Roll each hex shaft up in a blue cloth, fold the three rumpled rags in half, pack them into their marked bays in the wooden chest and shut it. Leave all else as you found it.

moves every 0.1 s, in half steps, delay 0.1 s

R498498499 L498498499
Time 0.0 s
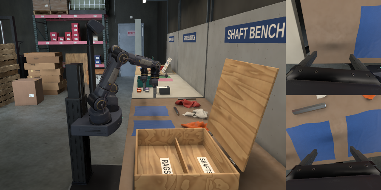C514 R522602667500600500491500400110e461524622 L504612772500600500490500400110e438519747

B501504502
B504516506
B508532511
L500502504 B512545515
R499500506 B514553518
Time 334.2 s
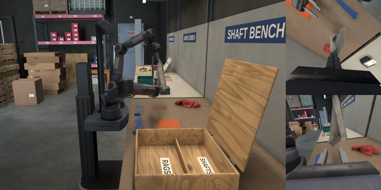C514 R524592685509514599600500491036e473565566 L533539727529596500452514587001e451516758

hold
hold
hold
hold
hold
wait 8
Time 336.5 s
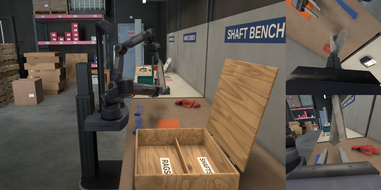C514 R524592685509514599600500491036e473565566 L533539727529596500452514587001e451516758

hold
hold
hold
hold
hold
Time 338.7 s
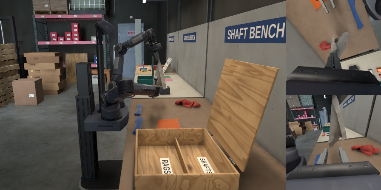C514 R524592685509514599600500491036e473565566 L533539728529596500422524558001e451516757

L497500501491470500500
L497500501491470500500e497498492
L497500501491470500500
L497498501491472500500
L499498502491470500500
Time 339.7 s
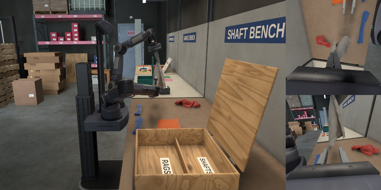C514 R524592685509514599600500491036e473565566 L533539728529596500405529509001e450516756

L497500501494480499500
L497498501496482500500
L497498501496486500500
L497500501496488500500
L496500503496490500500
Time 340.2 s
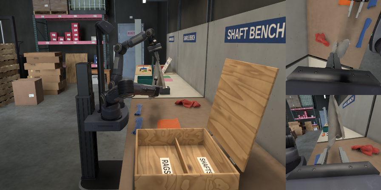C514 R524592685509514599600500491036e473565566 L533539728529596500405529493001e450516756

hold
L499498502500496500500
hold
hold
hold
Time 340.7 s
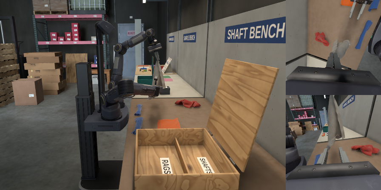C514 R524592685509514599600500491036e473565566 L533539728529596500405529490001e450516756

hold
hold
R499494497501502498500
R504488493500504496500
R507482486498506495500
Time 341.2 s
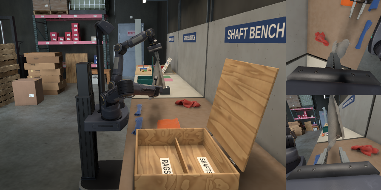C514 R525591684510514598599499490036e472565566 L533539728529596500405529490001e450516756

R510476480497506492500
R512470477498508490500
R514464473498512486500
R514458469497514485500
R513454466496514482500
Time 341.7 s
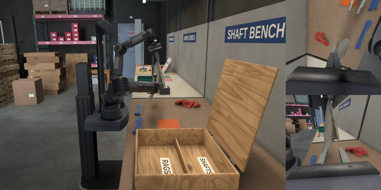C514 R528583678521515597597488481036e463560565 L533539728529596500405529490001e450516756

R511452465494514481500
R509448464492514480500e443462507
R507444465490516479500e439456514
R504446471489516478500e440458516
R502448474487516478500e442458522
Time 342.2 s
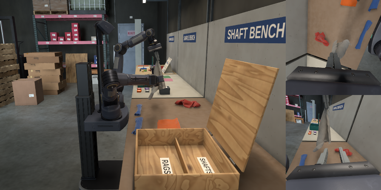C514 R531570668536518591590469470036e448550567 L533539728529596500405529490001e450516756

R500450478484514478500e442454529
R498454486481514479500e446452535
R498460495479512480500e449450543
R498468504478512482500e456448551
R498478513474510485500e464448558
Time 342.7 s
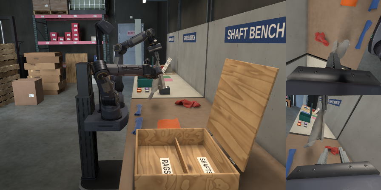C514 R531559665551525582579448467036e434537578 L533539728529596500405529490001e450516756

R500488522474508489500e474448563
R502502530473504491500e486450567
R506516537472502493500e498450571
R508530542472502497500e510452573
R511542544474500502500e522458572
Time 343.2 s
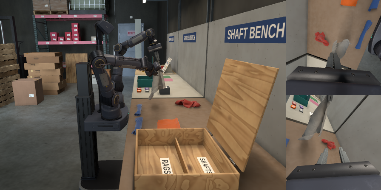C514 R533561673557541572573436479036e431524596 L533539728529596500405529490001e450515756

R512556547477496506500e536464570
R514568548479494510500
R512576547482494513500
R509584547485492517500e569486549
R504588545490492520500e576496536
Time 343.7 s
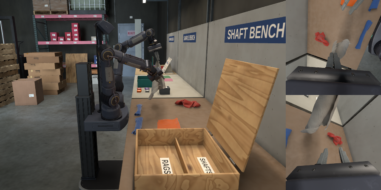C514 R536579685548558566580440494036e444517612 L533539728529596500405529490001e450515756

R502592539495492522500e585504523
R497586541500490522500e587510515
R493578537504492522500e586520503
R489570535507492522500e582528493
R488564532512494524500e583536482
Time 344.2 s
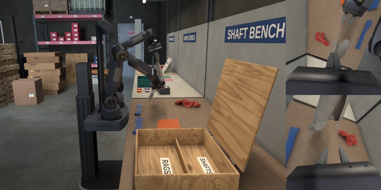C514 R536601696530566569591458501036e466520615 L533539728529596500405529490001e450516756

R489548530515494523500e576542474
R488536528519496521500e570548464
R490524524522498518500e562552458
R494512521525500517500e556556452
R496502516527500518500e548558450
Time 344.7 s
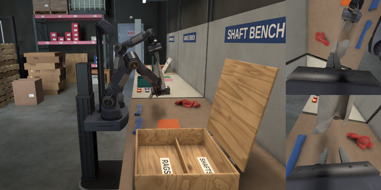C514 R534610703516557580597476498036e484533605 L533539728529596500405529490001e450515756

R498492513528502516500e538560448
R501484507528502516500e531562444
R504478502527502514500e523560447
R506474496526504511500e516558447
R508470493527506509500e510558449
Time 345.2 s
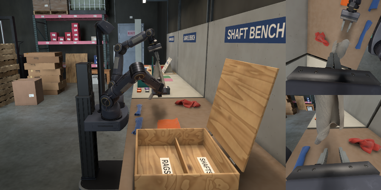C514 R535606704512538592599491491036e491548592 L533539728529596500405529490001e450516756

R510468489524506506500e504552453
R511466488522506505500e501550458
R512468486520506506500
R512472486518506505500
R511474488515504501500
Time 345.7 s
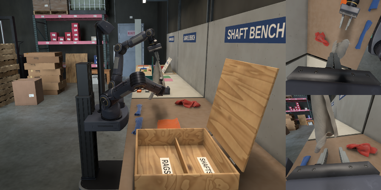C514 R538598701515521597599498485036e490559582 L533539728529596500405529490001e450516756

R508478488513504502500
R505484489511502501500e498526481
R502488492506502501500e498522486
Re499512493
hold
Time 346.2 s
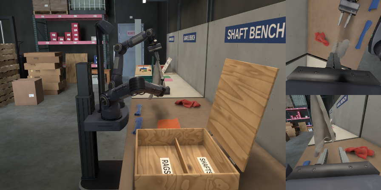C514 R540595698517514597598500482036e490564578 L533539728529596500405529490001e450516756

hold
hold
R496500512500506500492
R495502522501514498500
R494502529501516498500
R494502529500516500500
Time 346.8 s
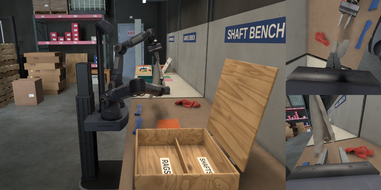C514 R540595701523514596597500476030e492570577 L533539728529596500405529490001e450516756

R494502529500516500500
R494502529500516500500
R497502528500516500500
R499502529500516500500e537578519
R502502528500516500500e537574528
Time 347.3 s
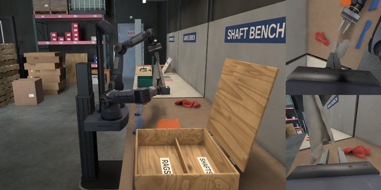C514 R539596709537514592593500463028e500586579 L533539728529596500405529490001e450515756

R500502527500516500500
R502500528500516500500
R502498528500516500500
R501500530500516500500
R501500525501514498500
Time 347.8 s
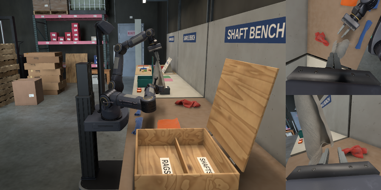C514 R540597716550514586587500450028e509599589 L533539728529596500405529490001e450516756

R499500515e516526526
R499500506500504500500
hold
hold
hold
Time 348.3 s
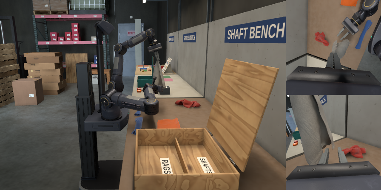C514 R540597719554514583584500445028e511602593 L533539728529596500405529490001e450516756

hold
R499500497
hold
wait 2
R504498506
R509498513
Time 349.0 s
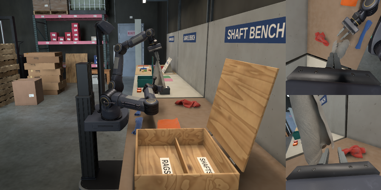C514 R541597719554514583584500445028e511602593 L533539728529596500405529490001e450516756

R509500518
R509500518
R509498518
R510498516
R510500516
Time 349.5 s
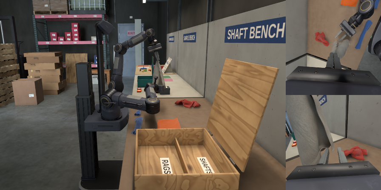C514 R544597724554514583584500445028e514601598 L533539728529596500405529490001e450516756

R509500518e509506518
R509500518e509508518
R510498516e508504515
hold
R501498503
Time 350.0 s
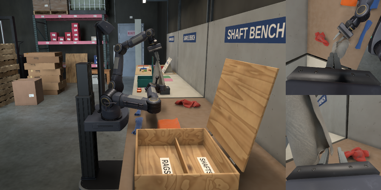C514 R547597728554514583584500445028e516602602 L533539728529596500405529490001e450516756

hold
hold
R498498499500500500492
hold
hold
hold
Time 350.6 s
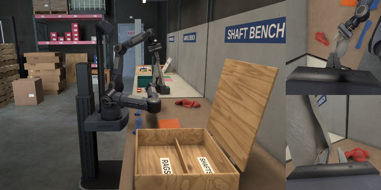C514 R547597727554514583584500445028e516602602 L533539728529596500405529490001e450516756

hold
hold
hold
R497498501500500500492
hold
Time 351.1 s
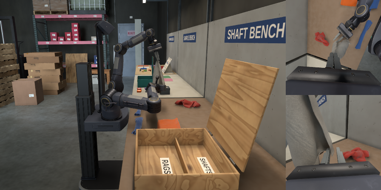C514 R547597728554514583584500445012e516602602 L533539728529596500405529490001e450516756

R497498501500500500495
R498500499
R498500499500500500497
hold
hold
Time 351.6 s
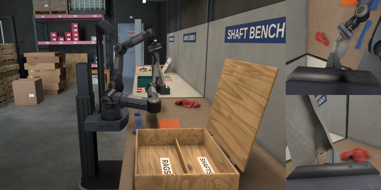C514 R547597728554514583584500445002e516602602 L533539728529596500405529490001e450516756

hold
hold
hold
hold
hold
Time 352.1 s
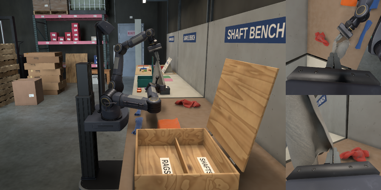C514 R547597728554514583584500445002e516602602 L533539728529596500405529490001e450516756

hold
hold
hold
hold
hold
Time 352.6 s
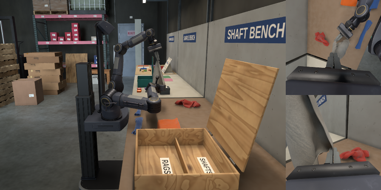C514 R547597728554514583584500445002e516602602 L533539728529596500405529490001e450516756

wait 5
R498498499
R497498496498498499500 L496498500
R497498492497498501500 L496500500497500501500
R496496487496496503500 L496500500
R495498484494496504500 L495500502497502501500
R494496481491496504500 L495500502
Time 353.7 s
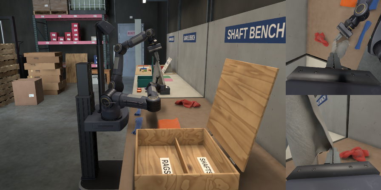C514 R546597725552517584585500447002e515597599 L532539728528596498405528490001e450516757

R491496478490494506500 L493500501497502501500
R491494473490492506500e476434472 L493502501496502503500
R491494469488492505500 L492502503496502503500
R490496468486490506500 L492504503496502503500
R489496465484490510500 L492506503494502504500
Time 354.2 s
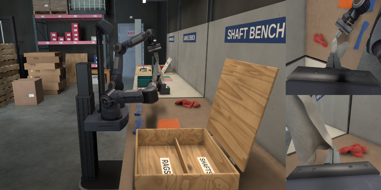C514 R544596718545528585588499453002e507578591 L531540728527596495404526491001e449516758

R488494467484490510500 L492506503494502504500
R487500478485490508500e413316543 L492504503496502503500
R491494478488492505500e395306579 L493504501496502503500
R496486473492494503500e399342588 L493504501
R492486471491494504500e414392575 L496504500496502503500
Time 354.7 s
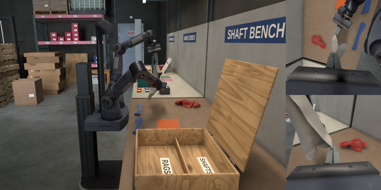C514 R542595711537540584591500460002e485536602 L530542729524597491403523492001e448516759

R490486466487492504500e424422565 L494506499496502503500
R488488458480490508500 L494510499494502504500
R484486452478488509500 L489512499492502503500
R484486452476486508500 L490512497491504504500
R484486452476486508500 L490514497493504505500
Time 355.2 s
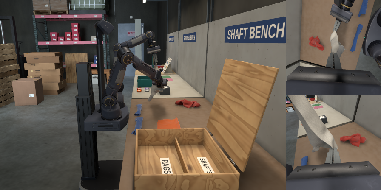C514 R539591700527555579595500469002e468521613 L528545729521597485402520493001e447516761

R484486452473486509500 L493516496493504505500
R484484452474486507500 L491516495493504505500
R483480451474484507500 L491518495493502505500
R482480452474484507500 L490518493493502505500
R483480455473484504500 L490520493490504506500
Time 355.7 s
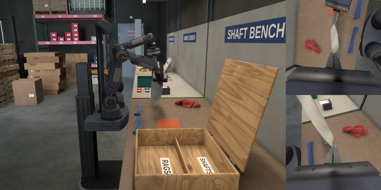C514 R535586688513573567598500481002e462519614 L527550727515596478401514495001e446516762

R482478457473486504500 L490520493490504506500
R482478460474486502500 L493520492493502505500
R482478460474486502500 L494520490493502505500
R482476460474484502500 L492522489493502505500
R481476463476486503500 L492520489491502504500
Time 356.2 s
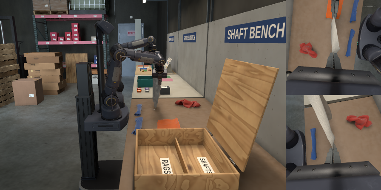C514 R531581677504587549600499494002e459518614 L525556725509595470400509497001e445517762

R482476464477486502500 L493520487491502504500
R483478467478492500500 L493520487493504505500
R483478471478496500500 L493520487495502504500
R484480474479498501500 L493518487494502504500
R486480475482500500500 L495518488494502504500
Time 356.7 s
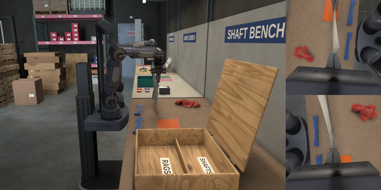C514 R527575668500595530600500500002e457517615 L524561722505593464400505498001e445517762

R486480475482500500500 L495518488494502504500
R487480478482500500500 L495516488495502504500
R487482482484500501500 L495514488495502504500
R489486483487500500500 L497512489496500503500
R489486486488498501500 L496512491496500503500
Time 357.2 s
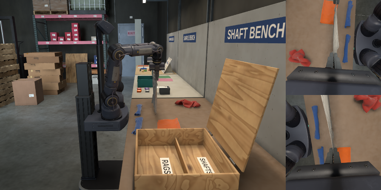C514 R525571663500599516600500500002e456517615 L523565719501592460400501500001e447517762

R491488487491498500500 L495508493
R494490490491500500500 L496506494497502501500
R493492492 L496506494
R494494495496500500500 L497504496499500502500
L498502499
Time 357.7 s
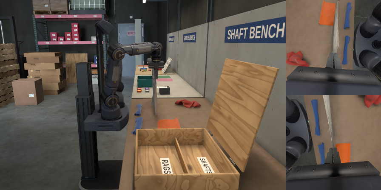C514 R523568661500600510600500500002e455517616 L523568717500591458400500500001e447517762

hold
hold
R496498498
hold
hold
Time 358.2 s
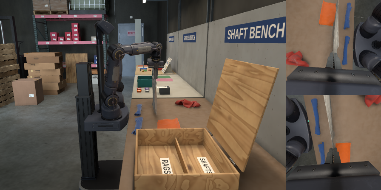C514 R523568660500600509600500500002e455517616 L523568717500591458400500500001e447517762

hold
hold
hold
hold
hold
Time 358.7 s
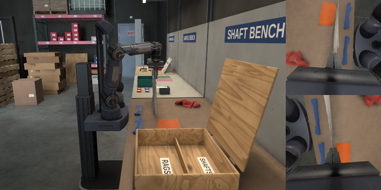C514 R523568660500600509600500500002e455517616 L523568717500591458400500500001e447517762

hold
hold
hold
hold
hold
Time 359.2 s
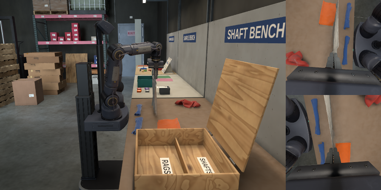C514 R523568660500600509600500500002e455517616 L523568717500591458400500500001e447517762

hold
R511510501497500501500 L510510498
R523520503 L524522497
R532526503 L534530499
R531528500 L531530500
R530530499 L530528499
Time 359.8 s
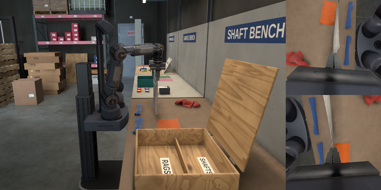C514 R528572661499600508600501500002e461518618 L528573717499591458400499500001e453516759

R530530499 L531528500
R531528500 L533528501
R534528499 L531528500
R534526499 L531528500
R532526499 L532528499
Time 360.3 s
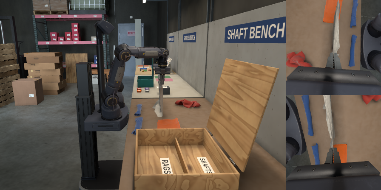C514 R537580661499600508600501500002e468519621 L537580717499591458400499500001e461517755

R532526499 L532526499
R534526499 L532526499
R534526499 L534526499e535510480
R532526499 L533526501
R532526499 L532524499
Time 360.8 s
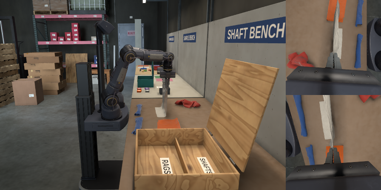C514 R546588661499600508600501500002e476523623 L546588717499591458400499500001e471520751

R534526499 L533524501
R534526499 L534526499
R534526499 L534526499
R532526499 L534526499
R534526499 L533526501
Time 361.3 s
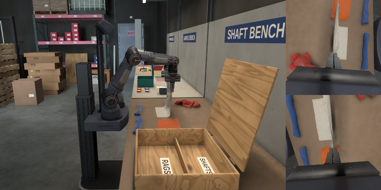C514 R555595661499600508600501500002e485527626 L555595717499591457400499500001e480524748

R534526499 L533526501
R534526499 L534526499
R532526499 L534526499
R534526499 L534526499
R534524499 L533526501
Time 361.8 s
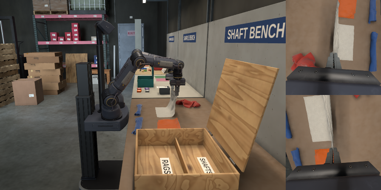C514 R565602661499600508600501500002e493533629 L565602717499590457400499500001e490530746

R531524500 L531524500
R518516500 L521514499
hold
R498496499
hold
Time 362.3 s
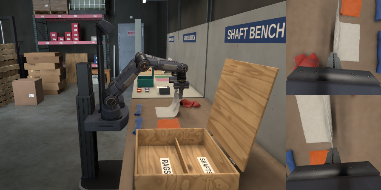C514 R570606661500600508600500500002e497536630 L570606717499590457400500500001e494534746

hold
L497500501
hold
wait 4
R482504500500500491500 L484504501500500491500
R468510501500500482500 L468510501500500482500
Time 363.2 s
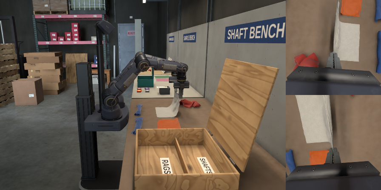C514 R570606661500600508600500500002e495535629 L570606717500590457400500500001e493532746

R456512502500500478500 L458510503500500478500
R459514501500500478500 L460512504502500479500
R462516503499500479500 L462516503501500480500
R462516503499500479500 L462518503499500479500e452476514
R464518504499498479500 L464518504499500479500
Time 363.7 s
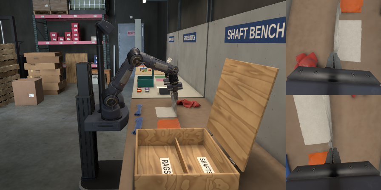C514 R560610662519598508598481500002e481525625 L561610717517589457402519500001e479524751

R465520502501500480500e459478497 L465518502501500480500
R466522501501500480500 L465522502501500480500
R466522501499500479500 L467524503501500480500
R468526501499500479500 L469526504501500480500
R468526501500500482500 L470524502501500480500
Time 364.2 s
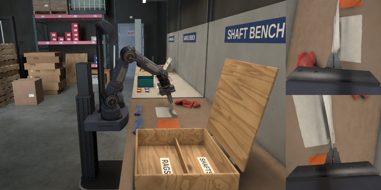C514 R552616662536593508593463500002e472520624 L552616718533584458407536500001e470521756

R468528501500500482500 L470526502498500481500
R470528502499500479500 L470526502498500481500
R470528502499500479500 L470528502500500482500
R470526502500500482500 L470528502500500482500
R477522502500500487500 L475524501501500485500
